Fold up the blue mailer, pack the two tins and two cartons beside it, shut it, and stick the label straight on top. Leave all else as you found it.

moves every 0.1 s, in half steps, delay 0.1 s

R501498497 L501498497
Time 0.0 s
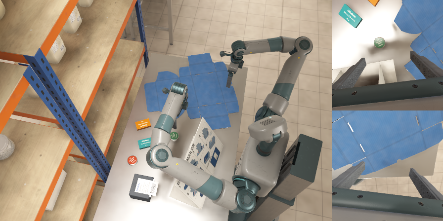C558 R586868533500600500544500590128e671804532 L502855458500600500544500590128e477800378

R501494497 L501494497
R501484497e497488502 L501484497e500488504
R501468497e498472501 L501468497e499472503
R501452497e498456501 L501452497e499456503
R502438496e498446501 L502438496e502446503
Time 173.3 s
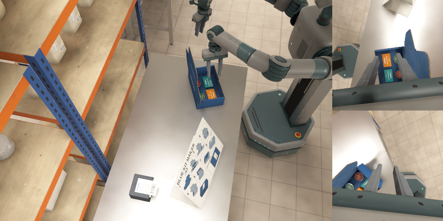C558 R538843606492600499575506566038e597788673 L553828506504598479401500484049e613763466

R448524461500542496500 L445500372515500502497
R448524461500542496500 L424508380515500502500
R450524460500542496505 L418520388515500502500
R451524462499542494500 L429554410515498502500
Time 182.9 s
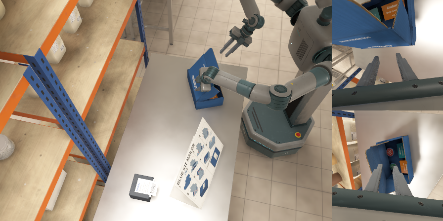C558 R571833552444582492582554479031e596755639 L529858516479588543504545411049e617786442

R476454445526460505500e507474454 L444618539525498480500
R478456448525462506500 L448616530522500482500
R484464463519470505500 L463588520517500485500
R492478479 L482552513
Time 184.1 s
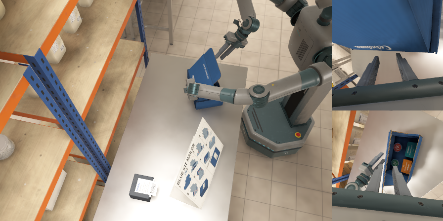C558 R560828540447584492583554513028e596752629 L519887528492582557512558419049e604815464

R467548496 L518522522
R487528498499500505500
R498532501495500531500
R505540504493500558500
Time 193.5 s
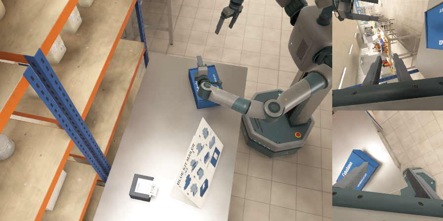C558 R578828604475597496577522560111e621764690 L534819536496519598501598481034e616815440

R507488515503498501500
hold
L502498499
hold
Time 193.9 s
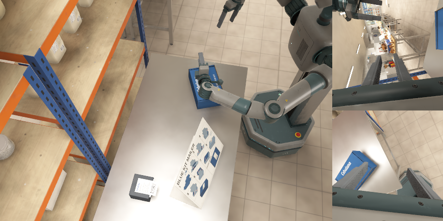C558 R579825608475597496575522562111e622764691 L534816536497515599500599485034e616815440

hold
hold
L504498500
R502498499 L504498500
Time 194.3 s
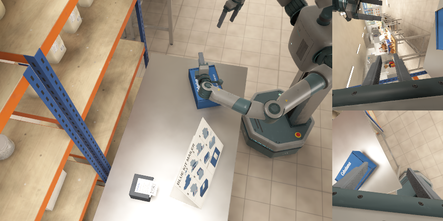C558 R579825608475597496575522562111e622764691 L535816536497515599500599485034e616815440

hold
R504496500
hold
hold
hold
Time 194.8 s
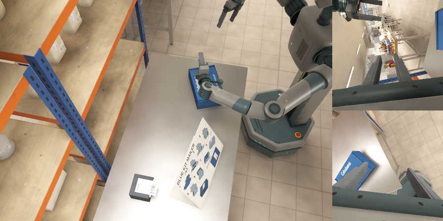C558 R579825608475597496575522562111e622764691 L535816536497515599500599485034e616815440

B500501500
B501504499
B503509498
B505514498
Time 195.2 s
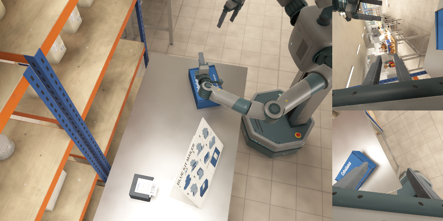C558 R579825608475597496575522562111e623764691 L535816536498515599500599485034e616815439

B507519497
B509524496
B510528495
B511532495
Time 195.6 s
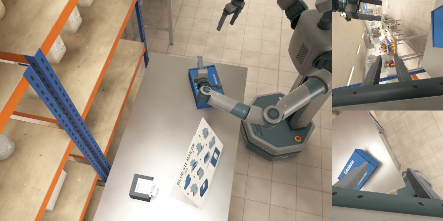C558 R578825600475597496576522561111e622764684 L533816529498515599500599485034e614815432

B513537494
R503498498 B515542493
B516545493
B517549492
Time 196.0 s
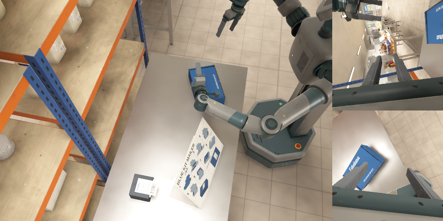C558 R576825586474597497577522560111e621764670 L529816516500515599500599485034e608815418

B519552492
B520556491
B521559490
B522562489
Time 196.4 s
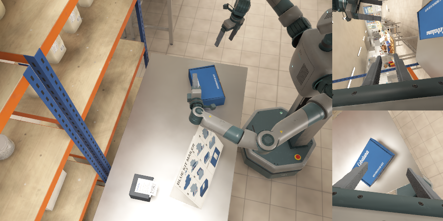C558 R571825566474597497578522558111e619764650 L523816497503515599499599485034e601815399

B523564490
B524566490
B524568489
B525570488
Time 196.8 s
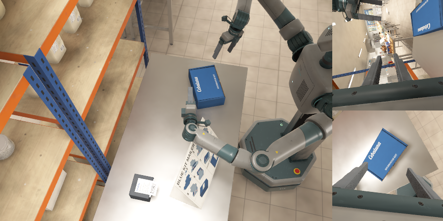C558 R566825542474597498580522555111e617764625 L516816474506515599499599485034e590815374

B526572488
B526573488
B526573488
B526573488
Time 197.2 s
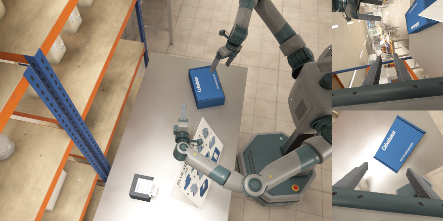C558 R558825512474597499582522552111e612764590 L505816447510515598498599485034e574815341

B527573488
B526573488
B526573488
B526572488
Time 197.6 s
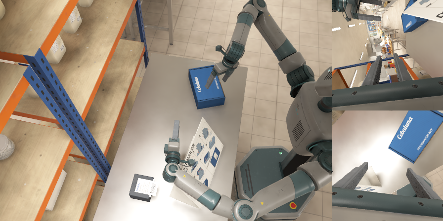C558 R551825489474597500584522550111e608764569 L496816425513515598498599485034e564815321

B526571488
B525569489
B524567489
B523565489
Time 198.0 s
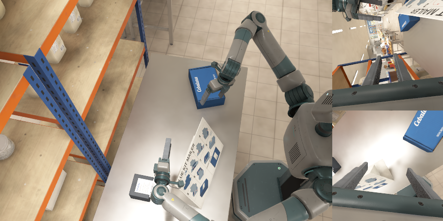C558 R543825464474597501586522547111e602764541 L486816402516515598497599485034e549815295

B522562489
B521560490
B520557491
B519554492
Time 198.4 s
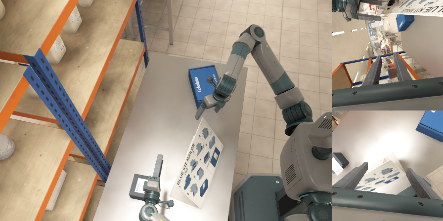C558 R535825442474597502587522544111e596764517 L476816382519515597497599485034e536815273

B518549492
B517546492
B515542493
B513538494
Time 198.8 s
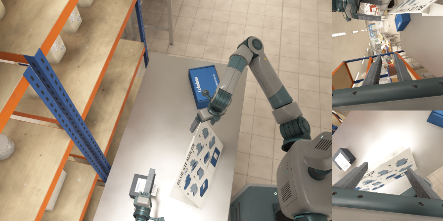C558 R528825425474597503588522542111e591764498 L467816366521515597497599486034e525815255

B512534494
B511530495
B509525496
B507520497
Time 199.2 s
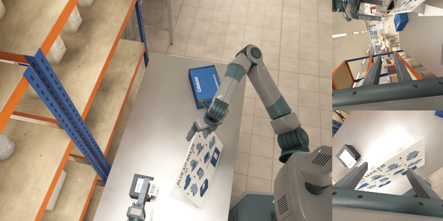C558 R522825413474597503589522541111e586764483 L461816355523515596496599486034e515815241

B505515497
B503511498
B502506499
hold
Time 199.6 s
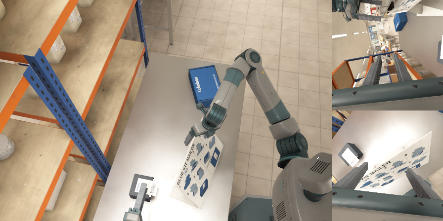C558 R521825409475597503589522540111e585764479 L459816351523515596496599486034e513815237

hold
hold
hold
hold
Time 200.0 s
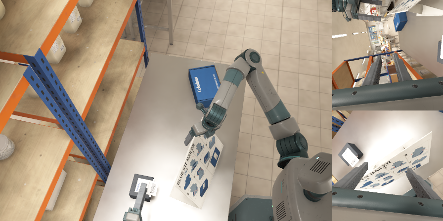C558 R521825409474597503589522540111e585764478 L459816352523515596496599485034e512815237

hold
L505548497
L507598496
L507644493
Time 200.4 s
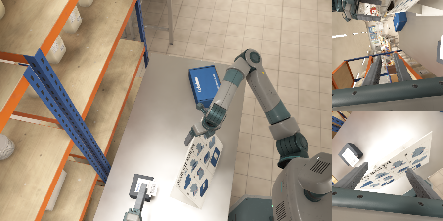C558 R521825409474597503589522540111e584764478 L460822352523515596496599485034e513819237

L506654491
L508658490
L510656494
L510656494500498500500
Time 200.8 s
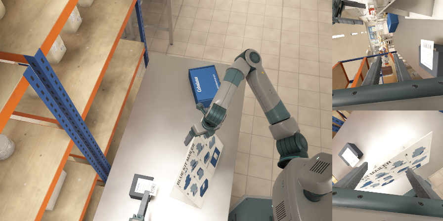C558 R521825409474597503589522540111e585764478 L460848350523515596496599486034e515834238

L510656494
L509658492
L509650492e514566543
L507606493e509546537
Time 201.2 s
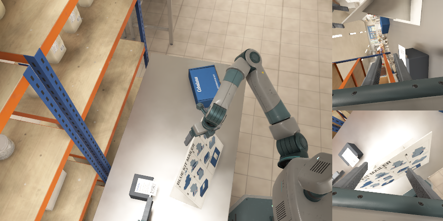C558 R521825409474597503589522540111e585764478 L461871350523514596497599486034e518844241

L505556497
L503516498
hold
hold
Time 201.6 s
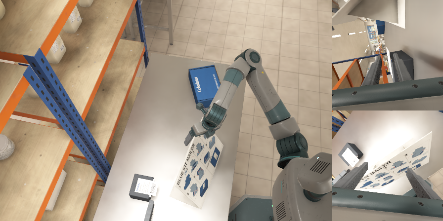C558 R521825409474597503589522540111e584764478 L462881349523514596497599486034e519850244

hold
L502498499
hold
L499498498
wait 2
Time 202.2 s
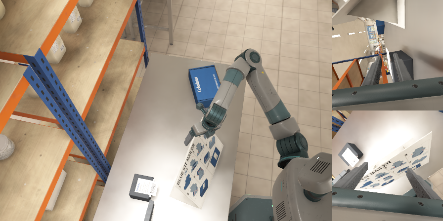C558 R521825409474597503589522540111e584764478 L462881349523515596497599486034e519850244

hold
hold
L509502527502500499500
L516506556503500498500
L520508575
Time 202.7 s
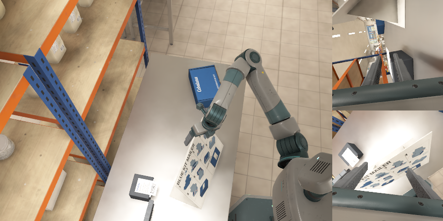C558 R521825409474597503589522540111e584764478 L462882352523514596497599486034e519851247

L518508571504500500496
L515504552
L511502533503500501491
L508494516
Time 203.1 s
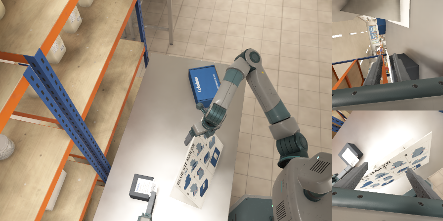C558 R521825409474597503589522540111e584764478 L464883362523512597497599488022e519853252

L504490507
L503490501
L501492497
hold
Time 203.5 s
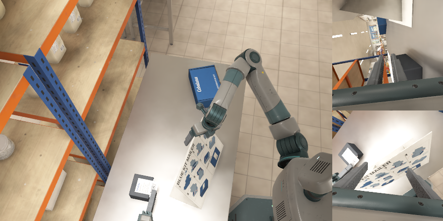C558 R521825409474597503589522540111e584764478 L465882364523512597497599488022e519853253

L502496496500498500478
hold
hold
hold
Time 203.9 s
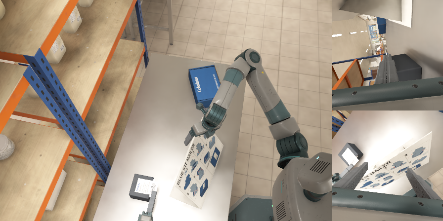C558 R521825409474597503589522540111e584764478 L465882363522512597498599488000e519853252

hold
hold
L504494500
L506480499
L511460498
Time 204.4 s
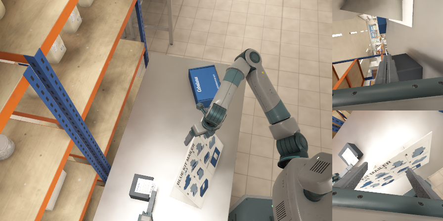C558 R521825409474597503589522540111e584764478 L465882363522512597498599488000e519853252

L516432495
L519414493
L517428494
hold
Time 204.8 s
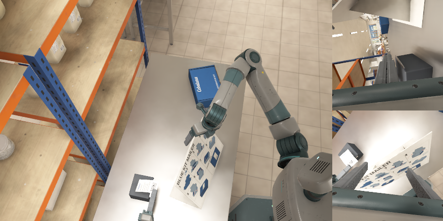C558 R521825409474597503589522540111e585764478 L466873363522512597497599488000e518849247

hold
hold
hold
hold
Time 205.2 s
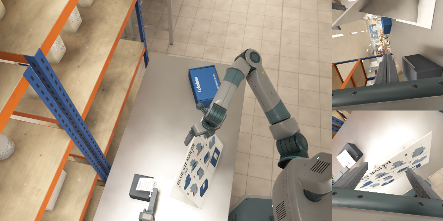C558 R521825409474597503589522540111e584764478 L468868363522512597497599488000e518847244

L521466461
L539434425
L554408392e527450371
L560400384
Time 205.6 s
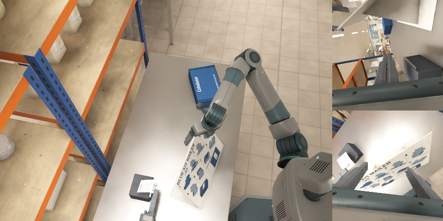C558 R521825410475597503589522540111e584764478 L470865359522512597498599488000e519846238

L562398383
L562400383
L561398385
L563400384
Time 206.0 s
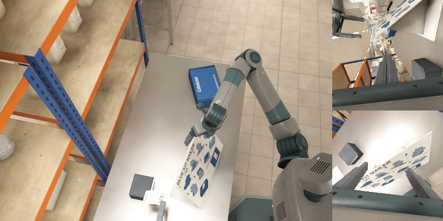C558 R521825409474597503589522540111e585764478 L479849340521512597497599488000e527836216

L563398384
L562398383
L560398384
L557404390
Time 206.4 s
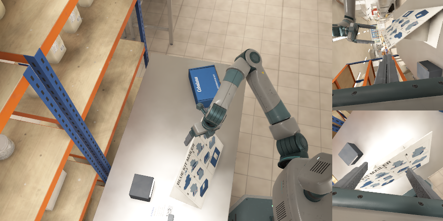C558 R521825409474597503589522540111e584764478 L489833321521512597497599488000e538827198

L544430422
hold
hold
hold
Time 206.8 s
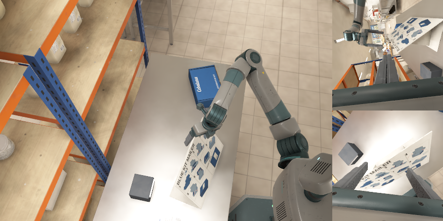C558 R521825409474597503589522540111e584764478 L496820306522512597497599488000e547821188

hold
L504498500500502500500
hold
hold
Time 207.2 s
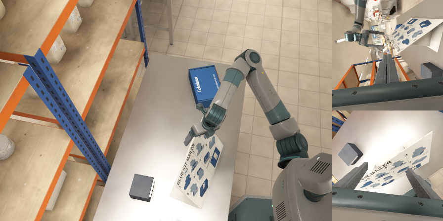C558 R521825409474597503589522540111e584764478 L496820306523512597498599488000e547821188

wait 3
R501500502
hold
hold
B500498500
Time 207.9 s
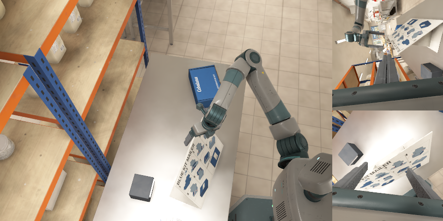C558 R521825409474597503589522540111e584764478 L497820306523512597498599488000e547821188

B499493499
B497486498
L503496505 B495479497
B493471496
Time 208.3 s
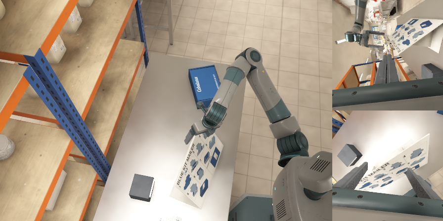C558 R522825412475597504589522540111e586764481 L497820310523512597498599489000e548821191

B491463495
B490457494
B489451494
B488446493
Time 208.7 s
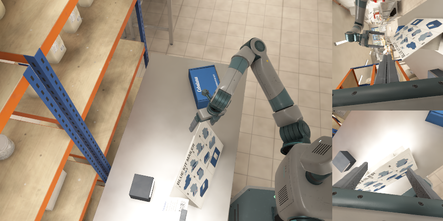C558 R530825433475597504590522538111e595765501 L504820331525512596497599488000e552821212

B487441492
B485437491
B484433491
B484430490
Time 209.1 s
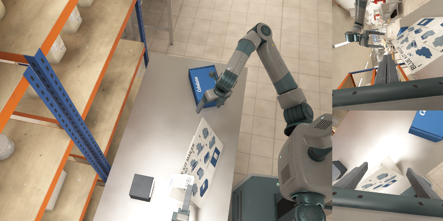C558 R540825457475597504591522536111e605764520 L511820355527512596497599489000e556821231

B484428490
B483427490
B483427490
B483428490
